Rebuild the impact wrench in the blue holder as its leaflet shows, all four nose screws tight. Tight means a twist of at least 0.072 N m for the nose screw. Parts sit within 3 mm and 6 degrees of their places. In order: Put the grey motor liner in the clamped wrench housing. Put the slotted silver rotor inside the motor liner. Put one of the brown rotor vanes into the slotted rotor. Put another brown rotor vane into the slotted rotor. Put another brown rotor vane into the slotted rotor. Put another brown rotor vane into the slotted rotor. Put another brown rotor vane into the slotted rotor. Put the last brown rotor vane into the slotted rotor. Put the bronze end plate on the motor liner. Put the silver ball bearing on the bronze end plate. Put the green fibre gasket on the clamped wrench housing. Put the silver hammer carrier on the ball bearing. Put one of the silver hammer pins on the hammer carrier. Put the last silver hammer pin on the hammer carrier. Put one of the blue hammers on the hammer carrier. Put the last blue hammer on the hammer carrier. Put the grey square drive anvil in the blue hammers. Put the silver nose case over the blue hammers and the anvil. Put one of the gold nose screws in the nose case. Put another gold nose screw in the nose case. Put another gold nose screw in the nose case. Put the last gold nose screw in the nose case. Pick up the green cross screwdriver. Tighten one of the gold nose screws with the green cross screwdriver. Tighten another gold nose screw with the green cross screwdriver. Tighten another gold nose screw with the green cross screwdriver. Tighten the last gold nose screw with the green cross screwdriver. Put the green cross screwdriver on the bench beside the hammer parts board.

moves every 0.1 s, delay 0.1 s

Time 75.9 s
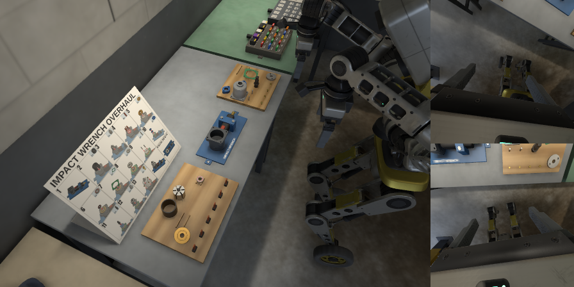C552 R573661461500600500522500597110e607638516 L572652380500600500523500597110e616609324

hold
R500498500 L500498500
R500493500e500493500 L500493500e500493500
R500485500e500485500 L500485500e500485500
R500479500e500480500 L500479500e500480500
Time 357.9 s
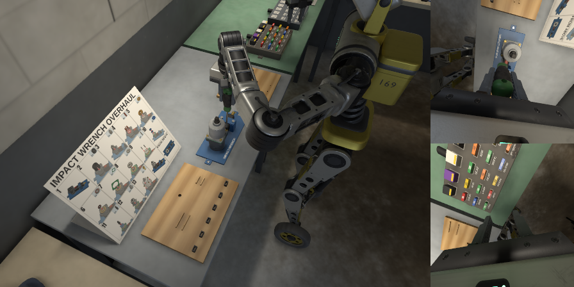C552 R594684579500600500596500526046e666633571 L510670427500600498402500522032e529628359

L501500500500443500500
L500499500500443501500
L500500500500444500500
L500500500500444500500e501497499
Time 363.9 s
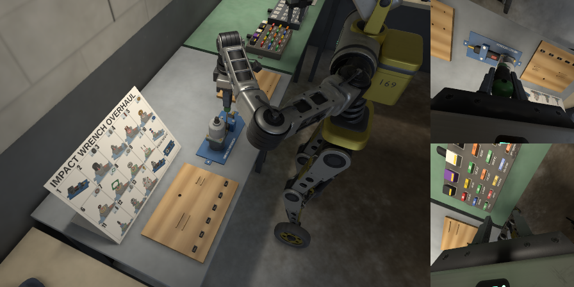C552 R594684579500600500596500526046e666633571 L510671427501600500494500400032e530626358

L500500500500448500500e501496500
L500502500500467500500
L500503500500491500500
L500503500500512500500
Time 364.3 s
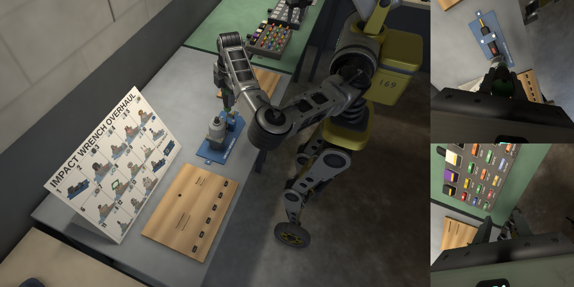C552 R594684579500600500596500526046e666633571 L510671427501600501552500415032e530626358

L500502500500528500500
L500502500500542500500
L500502500500552500500
L500502500500556500500
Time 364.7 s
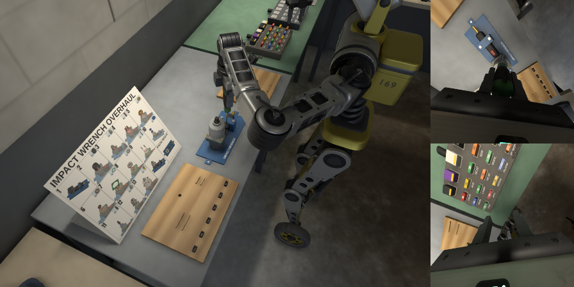C552 R594684579500600500596500526046e666633571 L510671427501600500506500400032e530627359

L500502500500557500500e500499500
L500502500500557499500
L500502500500557499500
L500502500500557500500
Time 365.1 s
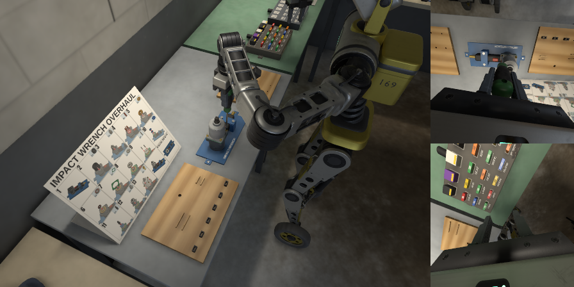C552 R594684579500600500596500526046e666633571 L510671427501600499429500430032e530627359

L500502500500557500500
L500502500500557499500
L500502500500557499500e501499498
L500502500500557500500
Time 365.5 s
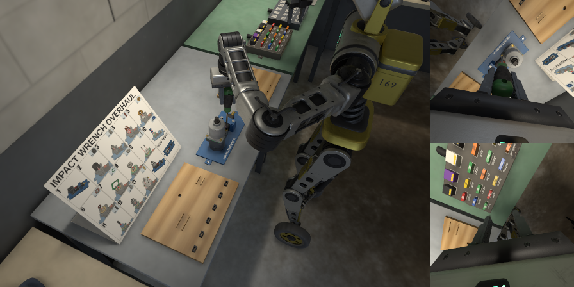C552 R595684579500600500596500526046e666633571 L510671427500600499400500498032e529628359

L500502500500557500500
L499502500500557499500
L499502500500557499500
L500502500500557500500
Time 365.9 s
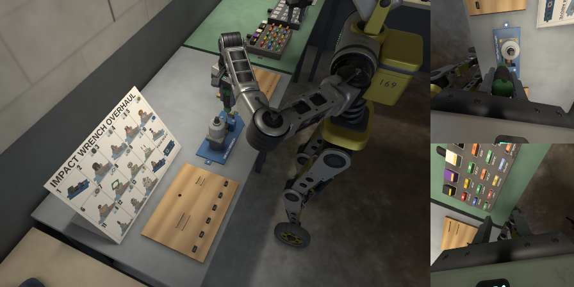C552 R594684579500600500596500526046e666633571 L510672427500600499442501581032e529628359

L500502500500557500500e501499499
L500502500500556500500
L500502500500556500500
L500502500500557500500
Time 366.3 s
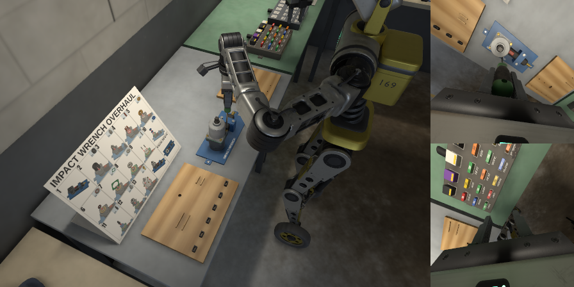C552 R595684579500600500596500526046e666634571 L510672427499600500524501597032e530629359

L499502500500553500500
L499502500500533500500
L500502500500512500500
hold
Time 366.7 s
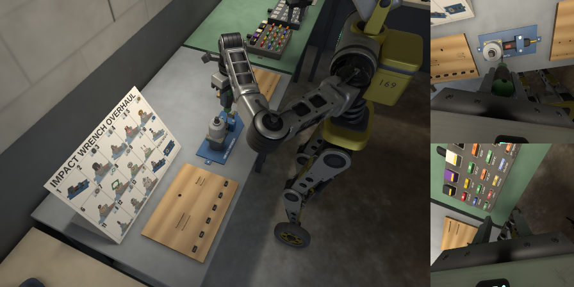C552 R594684579500600500596500526046e666634571 L510672427499600500575500566032e530630359

hold
L499499500500498500500
L499497500501492500500
L500497500501474500500e501494500
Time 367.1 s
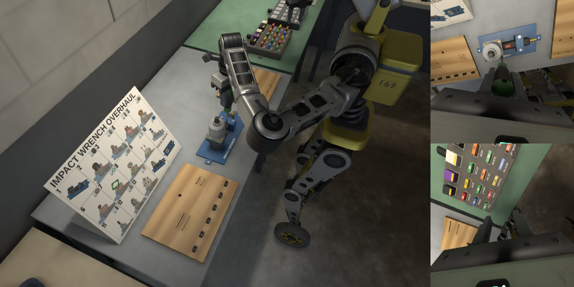C552 R594685579500600500596500526046e666634571 L510671427499600500573500568032e530630358

L500498500500456501500
L500499499500449500500
L500500500500448500500
L500500500500448500500
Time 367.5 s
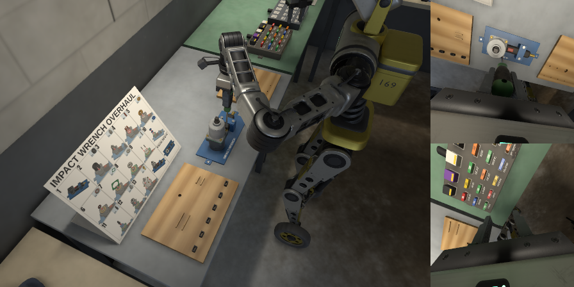C552 R594684579500600500596500526046e666634571 L510671427499600500517500599032e530628359

L500500500500448500500
L500500500500447500500
L500500500500451500500e500497500
L500502500500470500500
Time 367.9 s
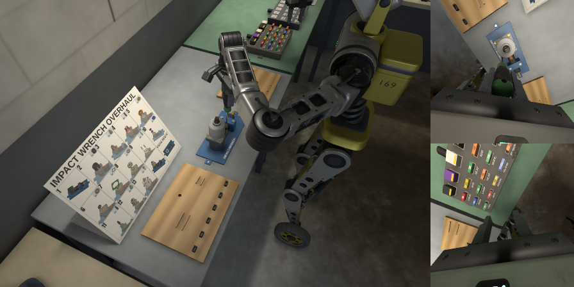C552 R594684579500600500596500526046e666633571 L510671427499600499441501581032e529628359

L500503500500493500500
L500503500500519500500
L500502500500535500500
L500502500500527500500
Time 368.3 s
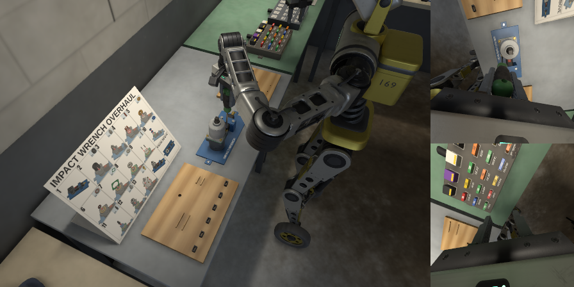C552 R594684579500600500596500526046e666633571 L510672427499600499443500582032e529628359

hold
hold
hold
L500497500500499500500
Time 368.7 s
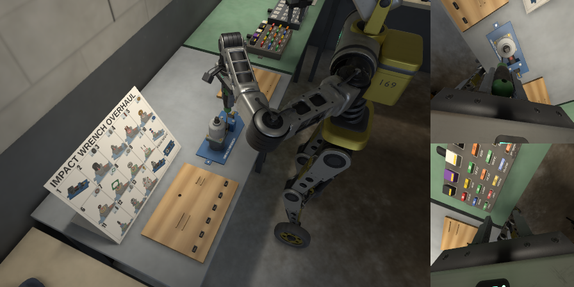C552 R595685579500600500596500526046e666633571 L510672427499600499456500590032e529628359

L500493499500493500500
L501492499500475500500
L502495498500457500500e501494500
L502497495500449500500
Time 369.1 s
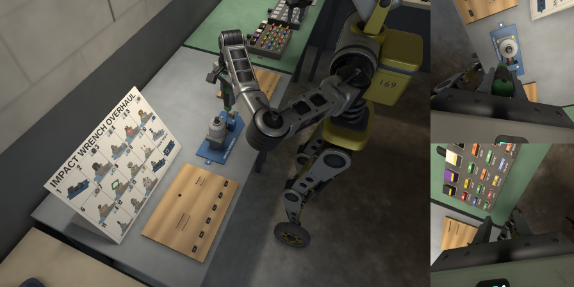C552 R594684579500600500596500526046e666634571 L510669426499600499427500568032e530627359

L503498493500448500500
L504498491500448500500
L503498489500448500500
L501498487500448500500
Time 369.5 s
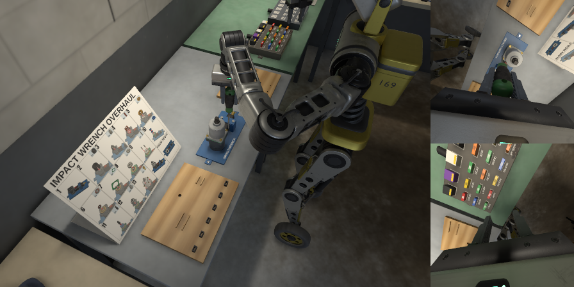C552 R594684579500600500596500526046e666634571 L512668423500600499400500495032e532627355

L498499486500449500500e509497490
L495500487499449500500
L492500489499448500500
L491501491500448500500
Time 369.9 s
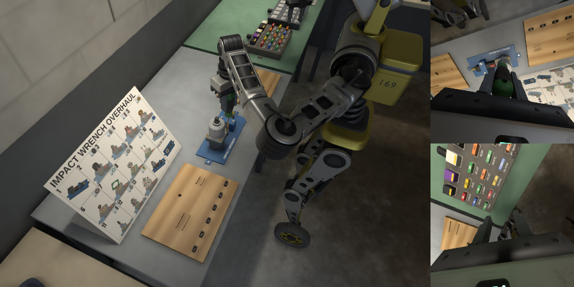C552 R594684579500600500596500526046e666633571 L510668417502600499434500425032e535627352

L490501493500448501500
L491501496500448501500
L492500498500448500500
L494500499500448500500e501497499
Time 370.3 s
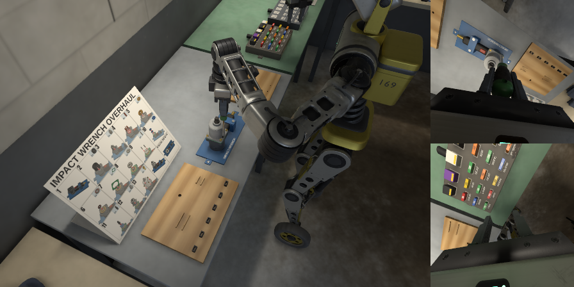C552 R594684579500600500596500526046e666633571 L506669415501600500508500400032e536627351

L496501500500452500500
L498504500500470500500
L500507500500492500500
L500505500500513500500
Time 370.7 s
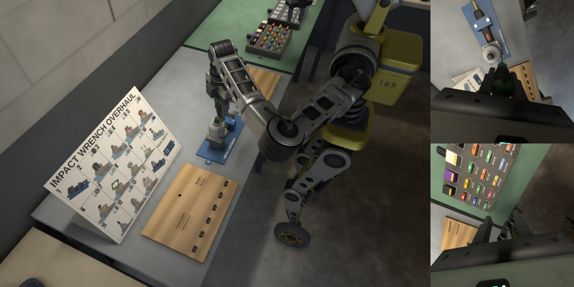C552 R594684579500600500596500526046e666633571 L505670415501600501551500414032e536627351

L500502500500528500500
L500501500500542500500
L500501500500553500500
L500501500500557500500
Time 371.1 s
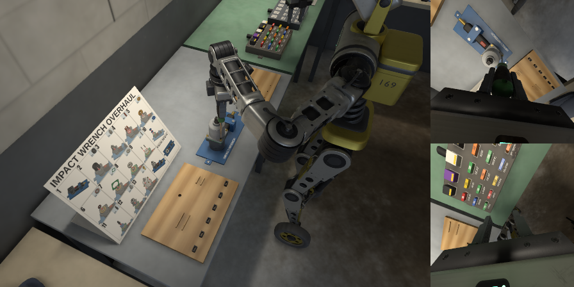C552 R594684579500600500596500526046e666633571 L505671415501600500493500400032e536628351

L500501500500557500500e500499500
L500501500500557500500
L500501500500557500500
L500501500500557500500
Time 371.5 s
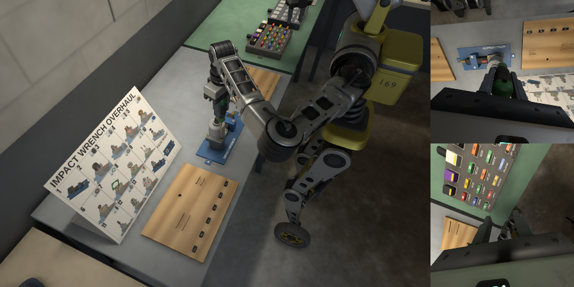C552 R594684579500600500596500526046e666633571 L505671415501600499419500441031e536628351

L499502500500557500500
L499501500500557500500e501499499
L499501500500557500500
L500501500500557500500
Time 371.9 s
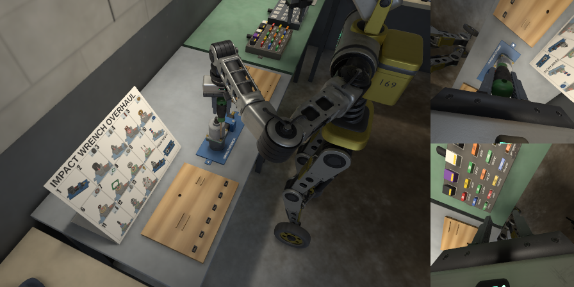C552 R595685579500600500596500526046e666633571 L505671415500600499403500524031e536628351

L500501500500557500500
L500501500500557500500
L499501500500557500500e502498498
L499501500500557500500
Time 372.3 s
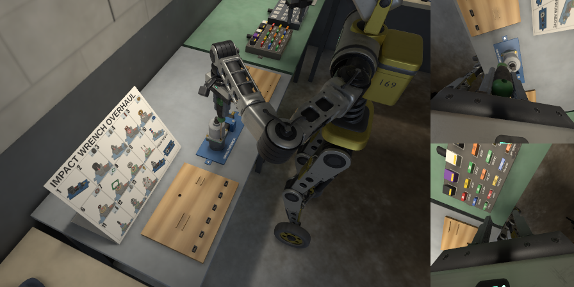C552 R594684579500600500596500526046e666633571 L505671415499600499447500585031e536629351

L500501500500557500500
L500501500500557500500
L500501500500557500500
L500501500500557500500
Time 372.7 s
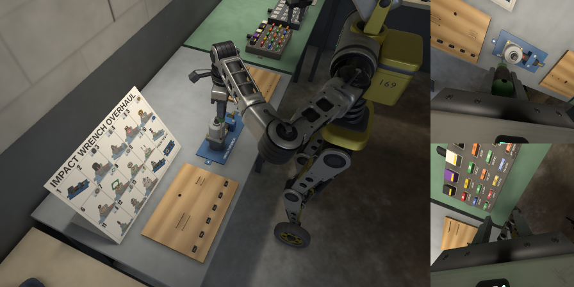C552 R594684579500600500596500526046e666633571 L505671415499600500542500591031e536629351

L500501500500553500500
L499501500500533500500e501498499
hold
L500501500500502500500
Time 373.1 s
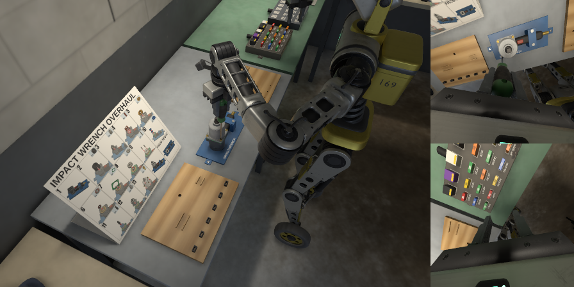C552 R594684579500600500596500526046e666633571 L505671415499600501581500559031e536629351

hold
hold
L500499500500496500500
L500497500500490500500
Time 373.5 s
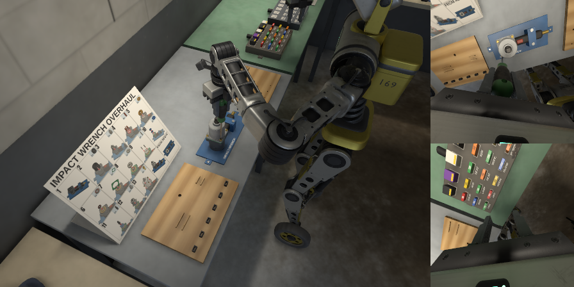C552 R594685579500600500596500526046e666633571 L505671415499600501580500560031e536629351

L500497500500472500500
L500498500500454500500
L499499500500446500500
L499500500500444500500
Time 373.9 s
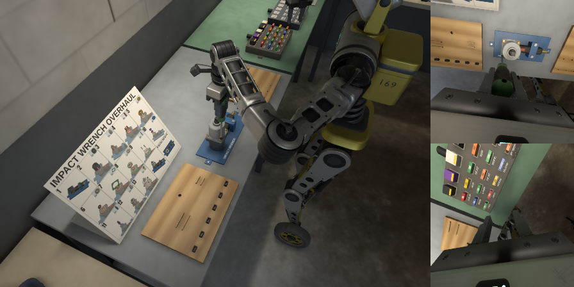C552 R594684579500600500596500526046e666633571 L504670415499600500531500595031e536629351

L500500500500444500500e501497499
L501500500500444501500
L500499500500444501500
L500500500500444500500
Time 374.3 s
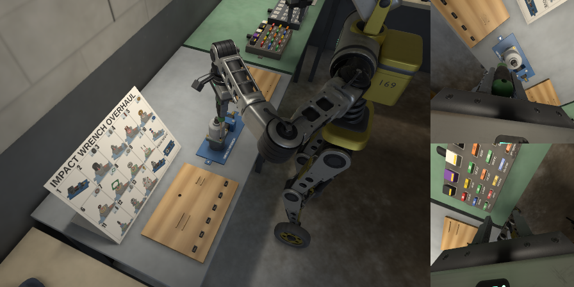C552 R594684579500600500596500526046e666634571 L504670415499600499448500586032e536628351

L500500500500444500500
L500500500500444500500
L500500500501444500500e501495500
L501500500500444500500
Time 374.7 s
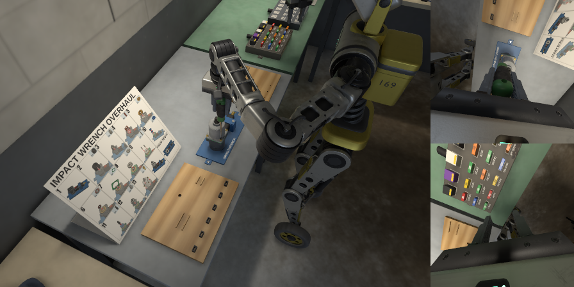C552 R594685579500600500596500526046e666634571 L504670415500600499401500517032e536628352

L501499500500444500500
L500500500500444500500
L500500500500444500500
L500500500500444500500
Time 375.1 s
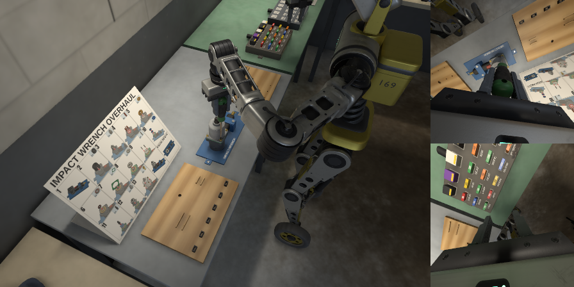C552 R594684579500600500596500526046e666634571 L505670415501600499423500436031e536628352

L500499500500444501500
L500499500500444501500
L500500500500444500500e502496498
L500500500500444500500
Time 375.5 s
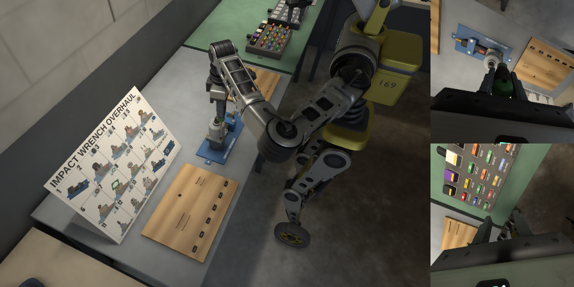C552 R594684579500600500596500526046e666634571 L505670415501600500488500401031e536628351

L500499500500443500500
L500500500500447500500
L500502500500468500500
L500504500500492500500
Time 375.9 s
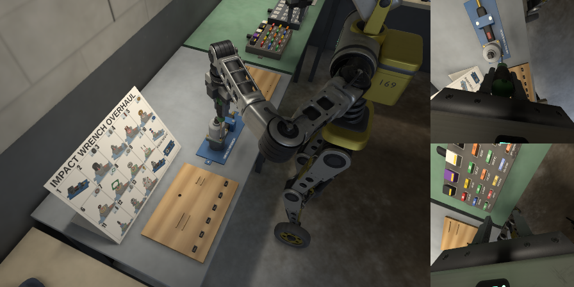C552 R594684579500600500596500526046e666633571 L505670415501600501564500423031e536627351

L500503500500514499500
L500501500500530500500
L500501500500544500500
L500501500500554500500e500499500
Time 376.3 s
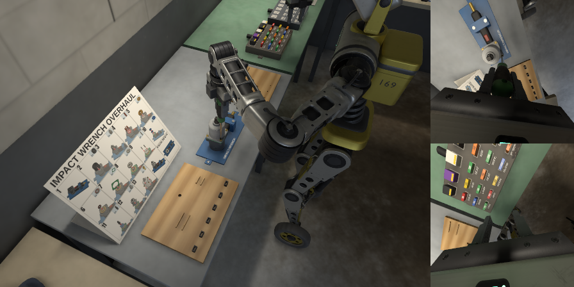C552 R594684579500600500596500526046e666633571 L505671415501600500528500404031e536628351

L500501500500558500500
L500501500500559500500
L500501500500559500500
L500501500500558500500
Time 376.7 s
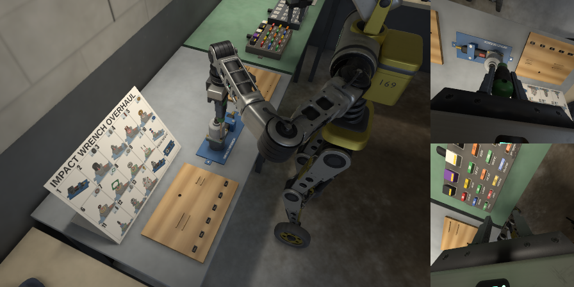C552 R594684579500600500596500526046e666633571 L505671415501600499442500418031e536628351

L500502500500558500500e500500500
L500502500500559500500
L499501500500559500500
L499501500500558500500
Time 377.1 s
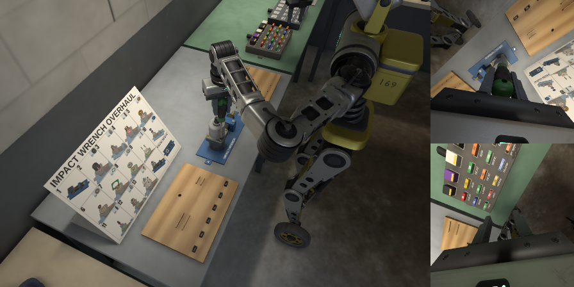C552 R595685579500600500596500526046e666633571 L505671415500600499400500494031e535628351

L499501500500558500500e501500499
L500502500500559500500
L500501500500559500500
L500501500500558500500
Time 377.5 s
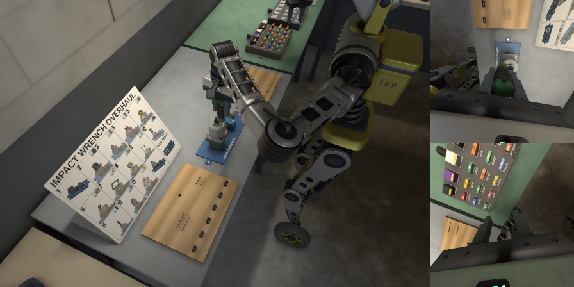C552 R594684579500600500596500526046e666633571 L505671415499600499433500574031e536629351

L499501500500558500500e502498498
L500501500500559500500
L500501500500558500500
L500501500500558500500
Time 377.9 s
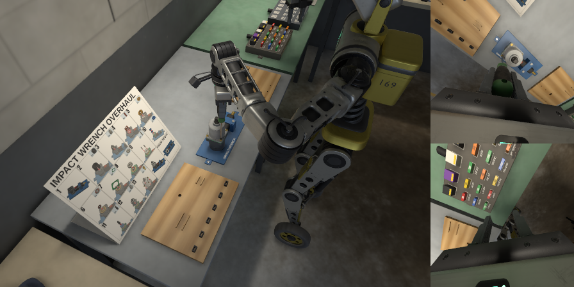C552 R594684579500600500596500526046e666633571 L505671415499600500516500599031e536629351

L499501500500559500500
L499501500500555500500
L500501500500533500500
L500501500500511500500
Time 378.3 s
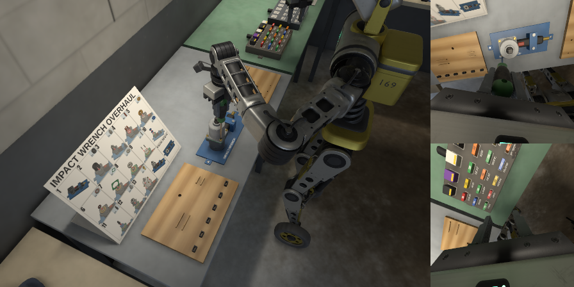C552 R594684579500600500596500526046e666633571 L504671415499600501578500562031e536630351

hold
hold
L500499500500497500500
L500497500500491500500
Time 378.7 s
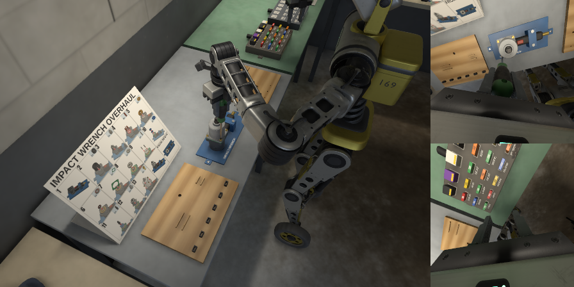C552 R594684579500600500596500526046e666633571 L504671415499600501578500562031e536630351

L500497500500472500500e500495501
L500498500500453501500
L500499501500445501500
L500500500500444500500
